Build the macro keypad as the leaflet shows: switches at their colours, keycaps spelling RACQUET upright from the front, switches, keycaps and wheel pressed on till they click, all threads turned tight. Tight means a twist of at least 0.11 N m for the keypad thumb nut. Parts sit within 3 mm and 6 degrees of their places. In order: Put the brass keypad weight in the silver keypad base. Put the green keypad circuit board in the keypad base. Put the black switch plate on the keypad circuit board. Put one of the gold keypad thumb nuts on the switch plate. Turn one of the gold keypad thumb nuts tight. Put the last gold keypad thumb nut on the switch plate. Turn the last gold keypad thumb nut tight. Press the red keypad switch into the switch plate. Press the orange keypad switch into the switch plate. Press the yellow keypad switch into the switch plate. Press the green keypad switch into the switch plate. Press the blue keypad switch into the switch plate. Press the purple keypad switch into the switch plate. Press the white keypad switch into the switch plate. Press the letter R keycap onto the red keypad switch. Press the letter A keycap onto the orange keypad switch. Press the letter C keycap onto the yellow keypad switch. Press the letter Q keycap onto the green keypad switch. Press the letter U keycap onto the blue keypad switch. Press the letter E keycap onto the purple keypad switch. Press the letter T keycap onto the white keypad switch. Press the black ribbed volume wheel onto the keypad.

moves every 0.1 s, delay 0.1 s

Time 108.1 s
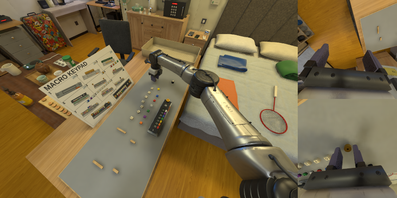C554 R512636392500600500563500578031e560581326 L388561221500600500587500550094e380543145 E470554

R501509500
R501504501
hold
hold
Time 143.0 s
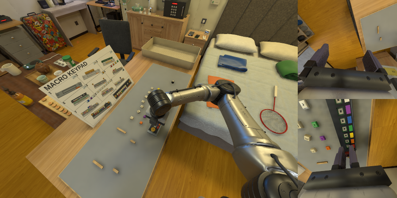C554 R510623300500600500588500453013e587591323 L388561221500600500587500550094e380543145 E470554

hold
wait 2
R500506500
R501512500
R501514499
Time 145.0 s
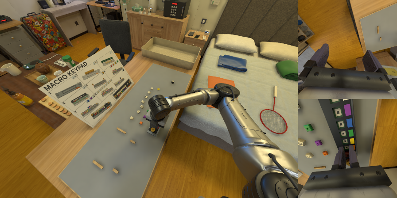C554 R510631300499600500588501453013e589595321 L388561221500600500587500550094e380543145 E470554

R500501500501500499510
R500500500501500499509
hold
hold
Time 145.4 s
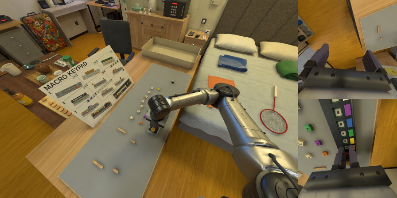C554 R510631300500600500588500453020e588595321 L388561221500600500587500550094e380543145 E470554

hold
hold
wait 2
R500488500
R496478501
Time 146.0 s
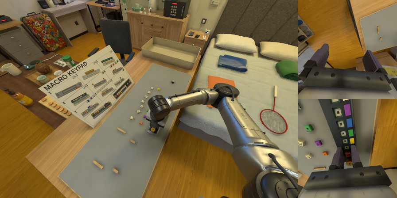C554 R510629300500600501588500453022e588594322 L388561221500600500587500550094e380543145 E470554

R482480507
R467489513
R458500515
R459510515
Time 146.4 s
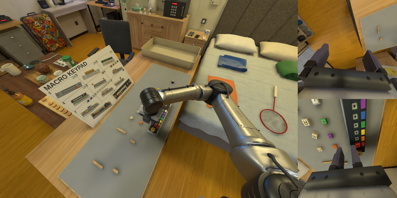C554 R498623304500600500588500453022e576592324 L388561221500600500587500550094e380543145 E470554

R473519510e478507500
R488523504e491509498
R497517501500500501500e499507498
R500507501
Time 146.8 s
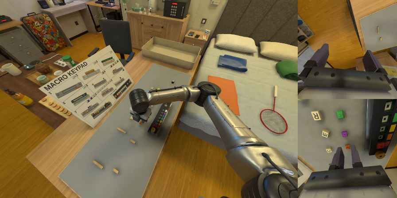C554 R490631307500600500588500453022e569595324 L388561221500600500587500550094e380543145 E470554

hold
hold
hold
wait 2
R500507499
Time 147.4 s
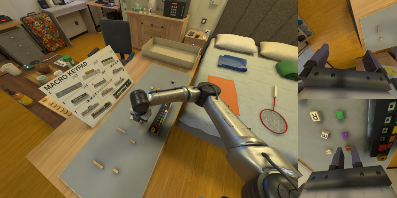C554 R490631307500600500588500453022e570595324 L388561221500600500587500550094e380543145 E470554

R500513499500501500500
R500515499
R499513499
R500508500
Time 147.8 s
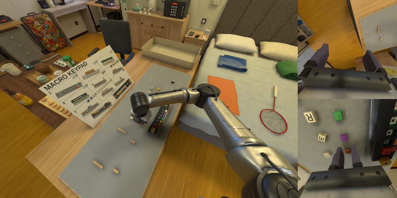C554 R490637307500600500588500452022e570599323 L388561221500600500587500550094e380543145 E470554

R500504500
hold
hold
R500500500500500500478
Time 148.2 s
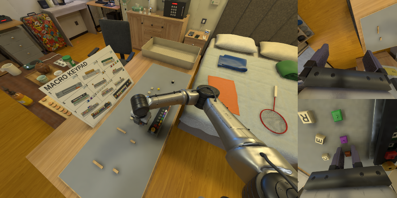C554 R490638307500600500588500452022e570599323 L388561221500600500587500550094e380543145 E470554

hold
hold
hold
hold
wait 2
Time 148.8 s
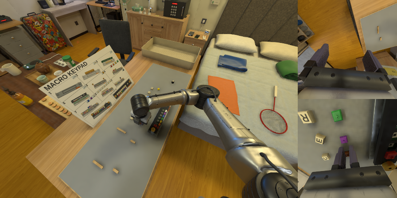C554 R490638307500600500588500452013e570599323 L388561221500600500587500550094e380543145 E470554

hold
R500488500
R502475500
R508466499
R518464498
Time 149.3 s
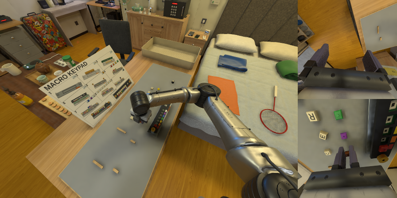C554 R492629307499600500588501452013e571595324 L388561221500600500587500550094e380543145 E470554

R533477495
R544493494500499499500
R542501494
R532502495
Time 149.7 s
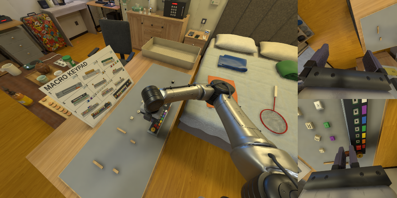C554 R508623305500600501588501453013e586591323 L388561221500600500587500550094e380543145 E470554

R517501497
R506500499e507496499
hold
hold
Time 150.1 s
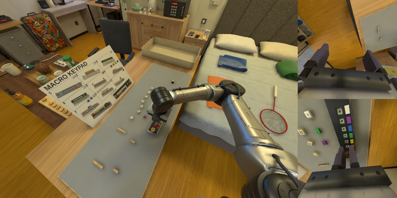C554 R513623304500600500588500453013e591590322 L388561221500600500587500550094e380543145 E470554

hold
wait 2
R500506500
R500512500
R500514500
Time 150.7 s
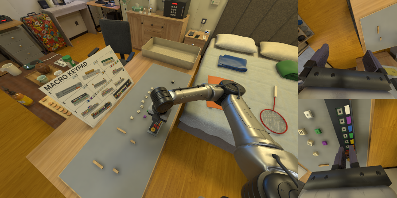C554 R513625304500600500588500453013e591592321 L388561221500600500587500550094e380543145 E470554

R500513500
R500511500
R500508500
R500504500
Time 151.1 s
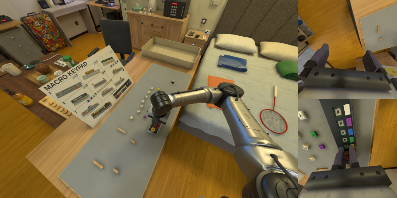C554 R513630304500600500588500453013e592594321 L388561221500600500587500550094e380543145 E470554

hold
hold
R500506500
R500509500
R501510500500500500500
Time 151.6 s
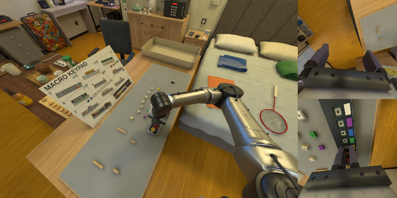C554 R512631304500600500588500453013e592594321 L388561221500600500587500550094e380543145 E470554

hold
R501509500
hold
R501508500
R501505500
R501501500500500499510
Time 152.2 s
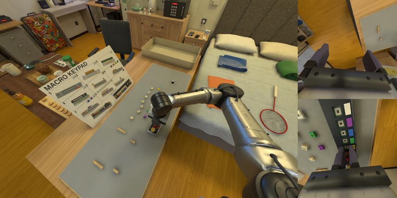C554 R512631304499600500588501453013e592594320 L388561221500600500587500550094e380543145 E470554

R501500500500500499509
hold
hold
hold
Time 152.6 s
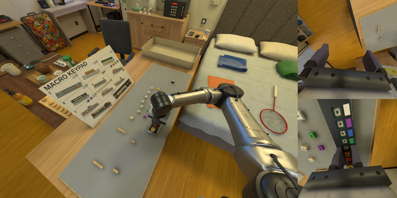C554 R513631304500600500588500453022e592594321 L388561221500600500587500550094e380543145 E470554

hold
hold
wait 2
R500489501
R500478505500499500500
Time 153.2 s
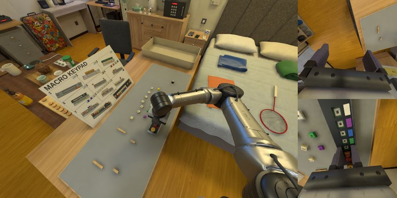C554 R513629304500600500588500453022e592593321 L388561221500600500587500550094e380543145 E470554

R502477520500498500500
R503484536500496500500
R505493546500495500500
R505500550500495500500
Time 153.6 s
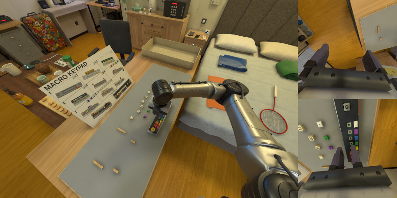C554 R514622318500600500591500458022e594589321 L388561221500600500587500550094e380543145 E470554

R505502551501495500500
R505503552501495500500e502493501
R505503552500495500500
R506502552500495500500
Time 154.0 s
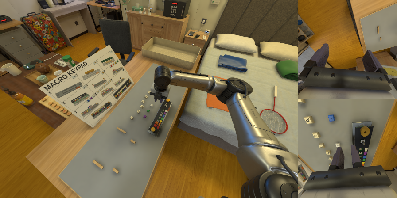C554 R516623340500600499594499465022e595586322 L388561221500600500587500550094e380543145 E470554

R505502552501495500500
R504504551501496500500
R504507550501496500500
R504511546501495500500
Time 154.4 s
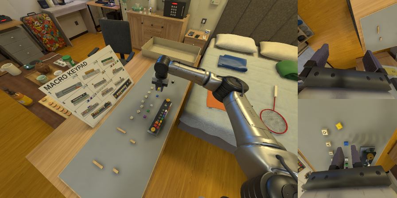C554 R518624363500600499596500471022e589586323 L388561221500600500587500550094e380543145 E470554

R503517533501496500500
R502520520501498500500
R501515509501499500500
R500507503
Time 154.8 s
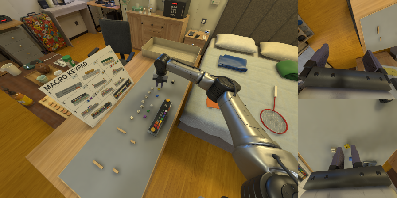C554 R519631373500600500597500475022e585588324 L388561221500600500587500550094e380543145 E470554

hold
hold
hold
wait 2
R498505500500494500500
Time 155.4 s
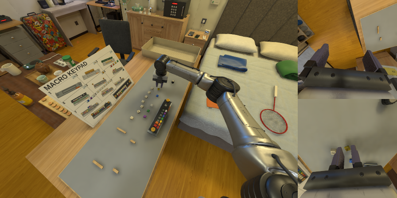C554 R519631373500600500597500475022e585588324 L388561221500600500587500550094e380543145 E470554

R497511500500489500500
R497514499500491500500
R499514500500495500500
R500510500e499501500
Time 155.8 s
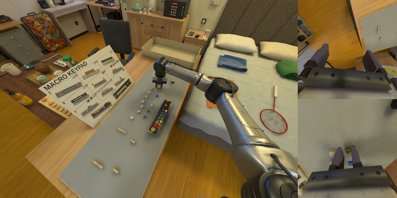C554 R518636373500600500599500487022e583590324 L388561221500600500587500550094e380543145 E470554

hold
R500500501
hold
R500500500500500500478
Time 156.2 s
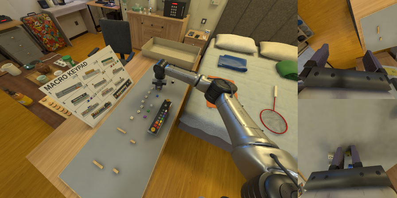C554 R518638373500600500599500488022e583590324 L388561221500600500587500550094e380543145 E470554

hold
hold
hold
hold
hold
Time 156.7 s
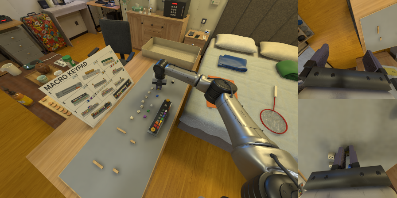C554 R518638373500600500599500488013e583590324 L388561221500600500587500550094e380543145 E470554

hold
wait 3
R500489500
R500477499
R500466494500503500500
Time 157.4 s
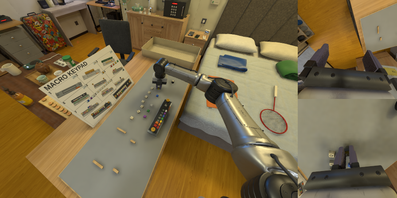C554 R518633373500600500599500488013e584588324 L388561221500600500587500550094e380543145 E470554

R499464485500506500500
R498476470500507500500
R498492456499507500500e518499496
R498500449499507500500e519500495
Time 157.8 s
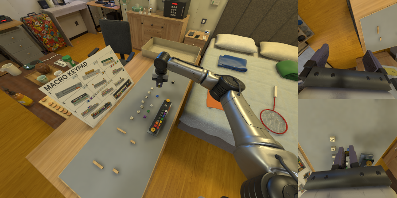C554 R518623361500600501598500478013e590585323 L388561221500600500587500550094e380543145 E470554

R498501448499508500500
R497501450499508500500
R496501450499508500500
R497501449499508500500
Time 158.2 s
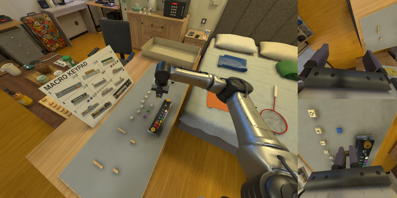C554 R517623338500600501594500467013e596586321 L388561221500600500587500550094e380543145 E470554

R497501449499507500500
R497501450499507500500
R497501452499507500500
R497501461500506500500
